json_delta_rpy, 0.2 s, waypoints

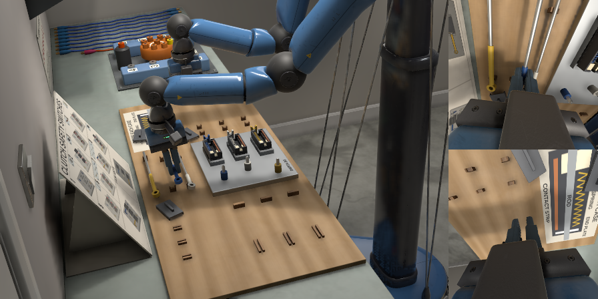R 479 -239 93, 0 0 -100, 100 -4 0, 14. L 594 95 59, -8 0 -100, -100 0 8, 8. Base. Camera 754 1454 890, -19 -84 -50, -96 26 -8

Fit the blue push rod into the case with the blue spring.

{"right": {"position": {"x": -0.8, "y": 0.2, "z": 0.7}, "rotation": {"roll": 0.0, "pitch": -0.1, "yaw": 0.0}}, "left": {"position": {"x": -41.7, "y": -1.2, "z": 13.1}, "rotation": {"roll": 0.1, "pitch": -2.7, "yaw": 0.0}, "grip": 0.00}, "base": {"forward": 0.1, "left": 0.1, "turn_left": 0.0}}
